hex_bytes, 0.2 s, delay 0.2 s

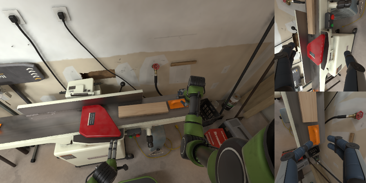R 312 785 545, -10 85 52, -16 -53 83, 38, tips 0 -28 145, 12 27 147, -12 27 147. L -130 826 187, -1 64 77, 1 77 -64, 126, tips 0 75 145, 12 -74 147, -12 -74 147. Base. Camera 1023, 0 79 61, 100 0 0

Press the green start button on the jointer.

7F87FF803800800800B268008008008008008008008008008037FE8048008008000008008008008008008008008008008FA7867D4
